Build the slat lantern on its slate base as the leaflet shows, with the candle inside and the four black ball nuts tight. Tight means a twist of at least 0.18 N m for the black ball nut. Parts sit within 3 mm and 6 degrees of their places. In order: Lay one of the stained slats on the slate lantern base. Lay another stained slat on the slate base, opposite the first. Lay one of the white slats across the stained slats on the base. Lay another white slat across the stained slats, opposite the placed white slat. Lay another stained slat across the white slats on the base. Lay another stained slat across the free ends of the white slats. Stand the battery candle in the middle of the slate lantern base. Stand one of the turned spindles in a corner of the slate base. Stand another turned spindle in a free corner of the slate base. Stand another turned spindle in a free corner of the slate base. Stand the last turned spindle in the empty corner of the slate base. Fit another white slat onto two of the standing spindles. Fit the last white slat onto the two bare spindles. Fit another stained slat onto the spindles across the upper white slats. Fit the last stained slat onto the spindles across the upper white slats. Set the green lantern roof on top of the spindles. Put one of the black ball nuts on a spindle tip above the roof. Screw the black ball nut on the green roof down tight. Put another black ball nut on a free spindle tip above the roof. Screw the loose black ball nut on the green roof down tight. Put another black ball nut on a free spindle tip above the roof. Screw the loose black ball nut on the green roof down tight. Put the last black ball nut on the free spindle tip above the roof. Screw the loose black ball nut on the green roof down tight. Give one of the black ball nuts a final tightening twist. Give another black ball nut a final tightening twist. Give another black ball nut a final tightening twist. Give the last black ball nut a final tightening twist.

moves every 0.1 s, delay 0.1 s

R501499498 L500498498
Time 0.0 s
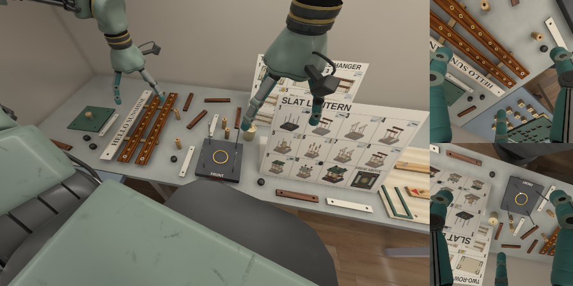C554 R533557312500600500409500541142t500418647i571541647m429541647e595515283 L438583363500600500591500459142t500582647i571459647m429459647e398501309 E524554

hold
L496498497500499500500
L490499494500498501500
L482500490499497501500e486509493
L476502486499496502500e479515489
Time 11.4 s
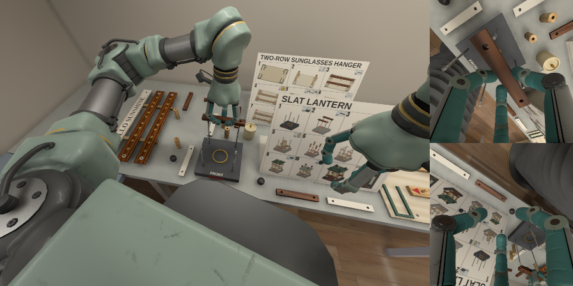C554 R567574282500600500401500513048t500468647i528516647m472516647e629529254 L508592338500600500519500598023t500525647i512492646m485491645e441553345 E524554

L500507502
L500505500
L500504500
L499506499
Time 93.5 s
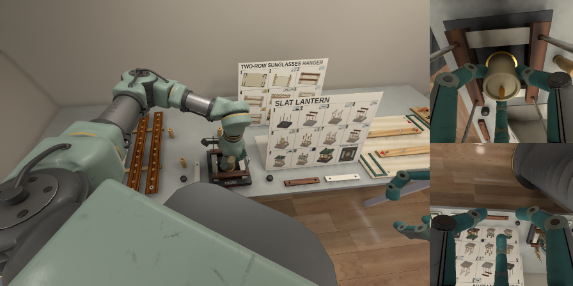C554 R590575263500600500406500535048t500468647i528516647m472516647e641534219 L515634325500600500449500586046t500531646i527485646m474485646e448567344 E524554

L499469500t500502500i502499500m498499500
L499455499t500503499i503498499m497498500
L499448499t500508500i507496500m492496500
L499444499499500500500i507496500m492496500
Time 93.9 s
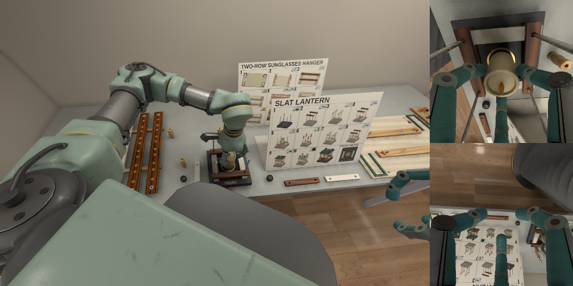C554 R590575263500600500406500535048t500468647i528516647m472516647e641534219 L515623325500600501449500586052t500535646i529483646m471484646e448559345 E524554

L498444500m494496500
L496445501
L491451504500498500500
L474471515500491500500
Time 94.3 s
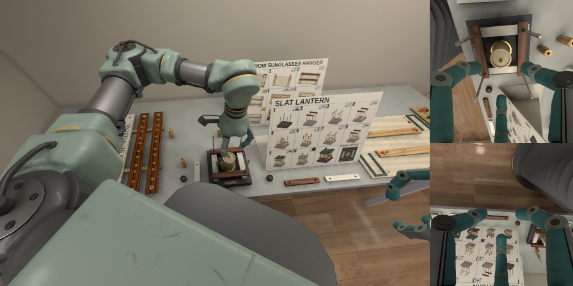C554 R590575263500600500406500535048t500468647i528516647m472516647e641534219 L514604325500600500449500586066t500541647i535480646m465480646e447547346 E524554

L455495528500483500500
L440514537499478500500
L435522540500477500500
L435524541500477500500
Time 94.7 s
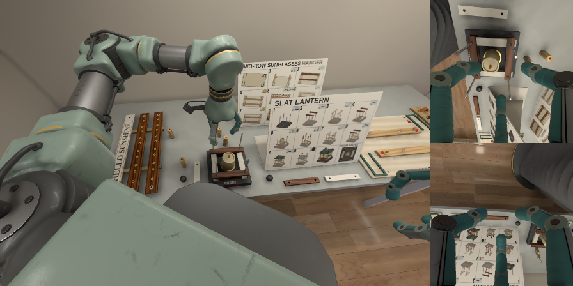C554 R589575263500600500406500535048t500468647i528516647m472516647e641534219 L500602335501600499433501574066t500541647i536479646m464479646e426548342 E524554

L437525540500477500500
L437526540500476501500
L438526539501477501500
L438527539501477501500
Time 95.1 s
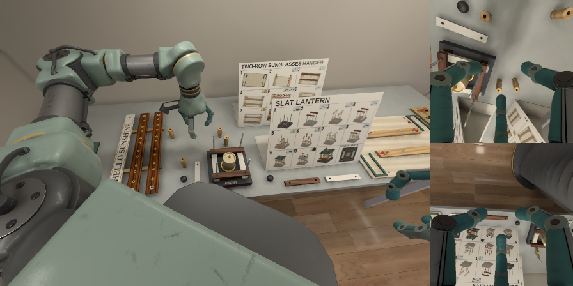C554 R590575263500600500406500535048t500468647i528516647m472516647e642534219 L478611349501600499415501553066t500541647i536479646m464479646e407553333 E524554

L438529539501477500500
L441531537500478500500
L447531533500479500500
L460529524501483501500
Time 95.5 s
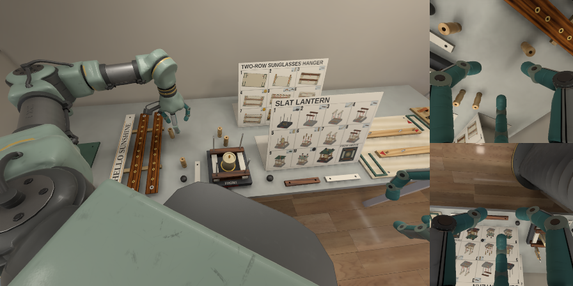C554 R590575263500600500406500535048t500468647i528516647m472516647e642534219 L457622363501600499404501528066t500541647i536479646m464479646e396557326 E524554

L474524516501488501500
L487515507
hold
L500501499501499500500
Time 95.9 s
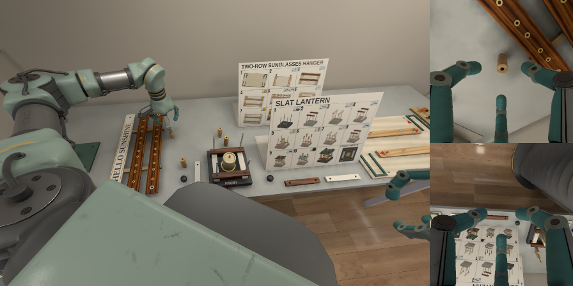C554 R590575263500600500406500535048t500468647i528516647m472516647e642534219 L448630369500600499401500515066t500541647i536479646m464479646e395559324 E524554

L501499499
hold
L500500499t500496500i497502500m503502500
L501507498t500488500i490506500m510506500
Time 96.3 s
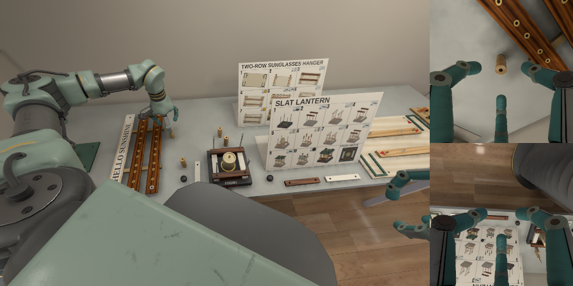C554 R590575263500600500406500535048t500468647i528516647m472516647e642534219 L448631369500600500401500514066t500541647i536479646m464479646e395559324 E524554

L501516498t500488500i490506500
L501522498t500489500i490506500m510506500
L501523498t500496499i496502499m504503499
L500519499t500497500i498501500m502501500
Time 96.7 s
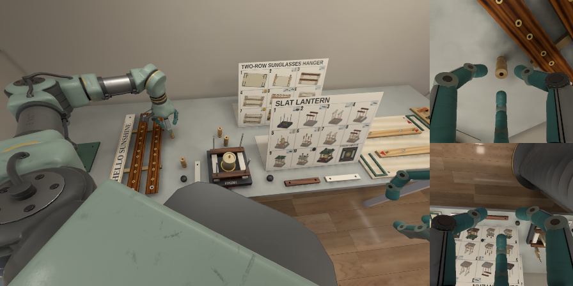C554 R590575263500600500406500535048t500468647i528516647m472516647e642534219 L448636369500600500401500514042t500528647i525485646m475485646e396562324 E524554

L500514499t500497499i497502499m503502499
L500507499t500492498i491505497m509505497
Lt500499500i498501500m502501500
Lt500495499i494504498m506503498
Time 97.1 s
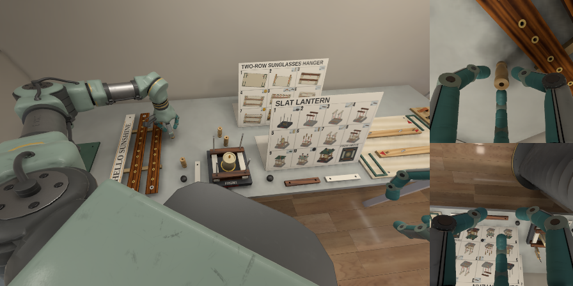C554 R590575263500600500406500535048t500468647i528516647m472516647e642534219 L448641369500600500401500514030t500522645i520488645m480489645e396564324 E524554

Lt500504501i503498502m496498502
Lt500504501
Lm496498502
Li502499501
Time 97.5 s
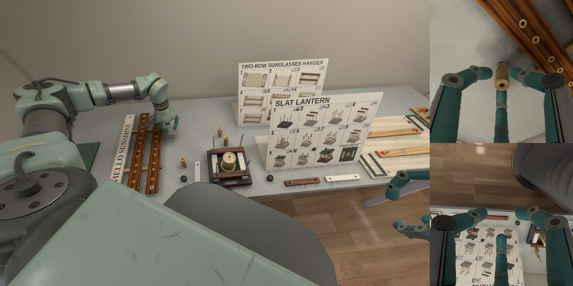C554 R590575263500600500406500535048t500468647i528516647m472516647e642534219 L448641369500600500401500514036t500526646i522487646m478487646e396564324 E524554

hold
L501498499
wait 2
L500499499t500492500i493504500m507504500
L500499500t500488500i490506500m510506500
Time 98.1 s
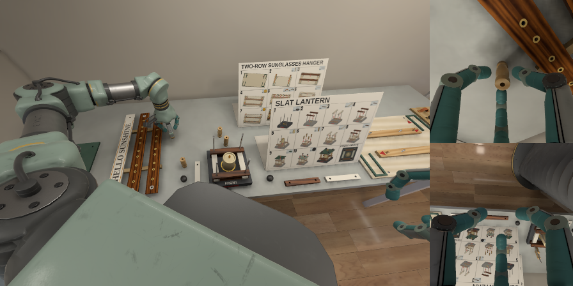C554 R590575263500600500406500535048t500468647i528516647m472516647e642534219 L449641369500600500401500514034t500525647i522488647m478488647e396564324 E524554

Lt500495500i497502500m503502500
Lt500495498i493504497m507504497
L500499499t500491496i486508493m513507493
Lt500485493i480512489m520511489
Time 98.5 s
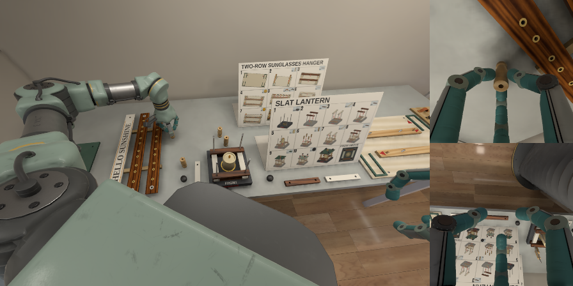C554 R590575263500600500406500535048t500468647i528516647m472516647e642534219 L449641369500600500401500514020t500518646i515491646m484491646e397564325 E524554

Li482510490
L501497499500501500500
L506486497500502500500m517510490
L515474494500504500500t500486493e505489506
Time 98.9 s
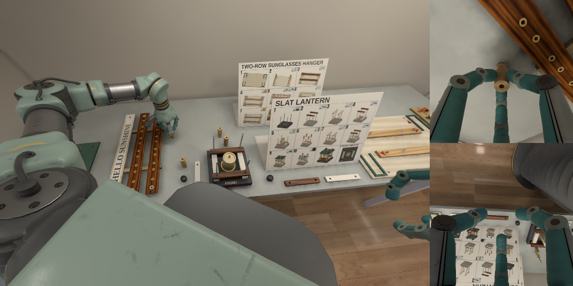C554 R590575263500600500406500535048t500468647i528516647m472516647e642534219 L449641369500600500401500515017t500517646i514493646m486492645e397564325 E524554

L531463488500509500500e512485512
L546460482500513500500
L557459479500516500500
L560461477500516501500
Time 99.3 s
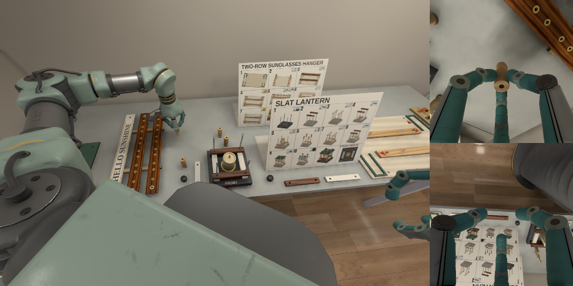C554 R590575263500600500406500535048t500468647i528516647m472516647e642534219 L463628364500600500404500528017t500517646i514493646m486492645e402559329 E524554

L561461477500517500500
L562462476500517500500
L562462476500517500500
L562463476500517500500
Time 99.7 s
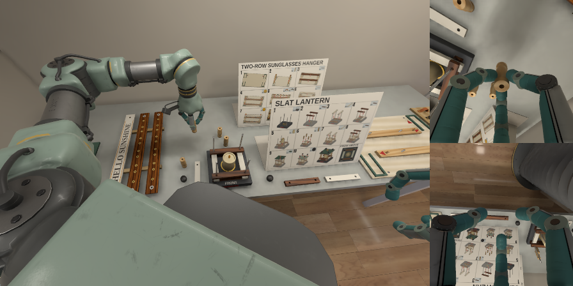C554 R590575263500600500406500535048t500468647i528516647m472516647e642534219 L484615356500600500412500547017t500517646i514493646m486492645e416555338 E524554

L562463477500517500500
L562464477499517500500
L562464477499517500500
L562466476499518500500
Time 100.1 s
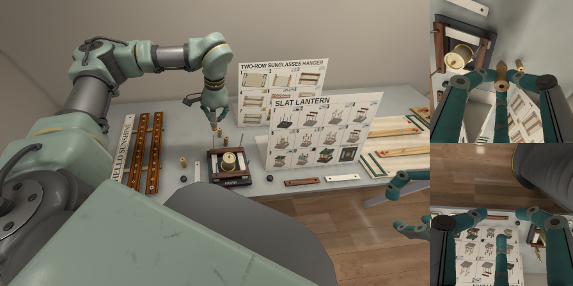C554 R590575263500600500406500535048t500468647i528516647m472516647e641534219 L506603348500600500423500564017t500517646i514493646m486492645e436548344 E524554

L560469477500518499500
L556475478500517499500
L544486483500514499500
L531496487500510500500
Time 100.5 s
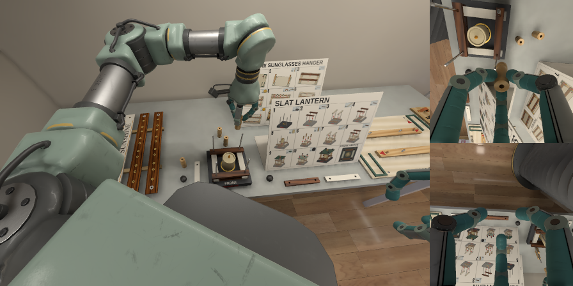C554 R590575263500600500406500535048t500468647i528516647m472516647e641534219 L526594341500600500438500578017t500517646i514493646m486492645e456541346 E524554

L516501493
L505501497500503499500
L499500499500501499500
L498499500
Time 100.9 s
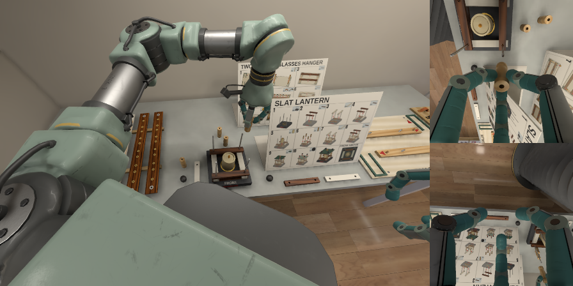C554 R589575263500600500406500535048t500468647i528516647m472516647e641534219 L530594339500600500442500581017t500517646i514493646m486492645e460541345 E524554

Lm516511491
L498499500
L493503500
L488507500
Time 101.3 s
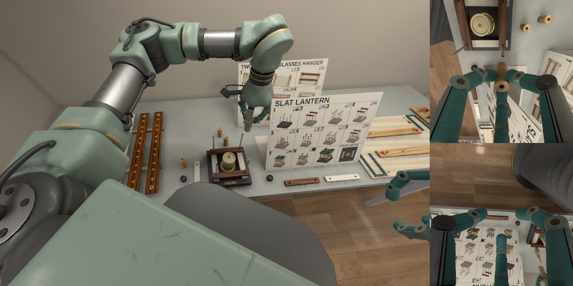C554 R590575263500600500406500535048t500468647i528516647m472516647e641534219 L530595340500600500442500581017t500517646i513492646m485493646e460541345 E524554

L488509500
L491509500
L495508500
L497506499
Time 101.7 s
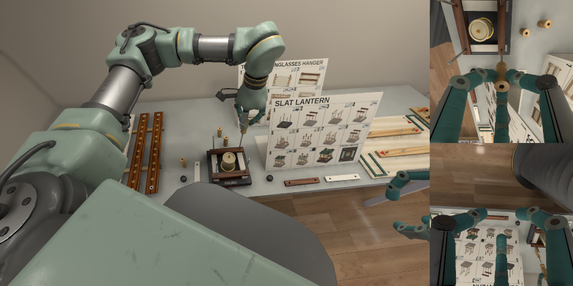C554 R590575263500600500406500535048t500468647i528516647m472516647e641534219 L527598340500600500442500581017t500517646i513492646m485493646e457544346 E524554

L499505499
L499506499
L499513499
L499521500
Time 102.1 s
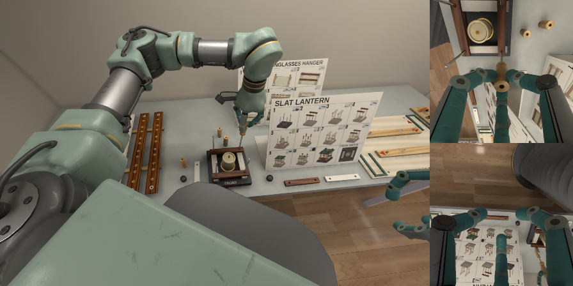C554 R590575263500600500406500535048t500468647i528516647m472516647e641534219 L527601340500600500442500581017t500517646i513492646m485493646e457546346 E524554

L498532500
L498540500
L498546499
L499545499
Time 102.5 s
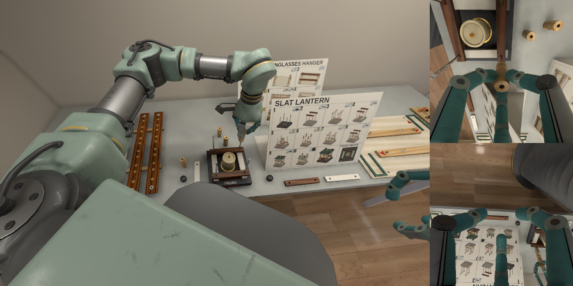C554 R590575263500600500406500535048t500468647i528516647m472516647e641534219 L527614340500600499442500581017t500517646i513492646m485493646e457554346 E524554

L499537499
L499526499
L499514499
Li484511490m517510490
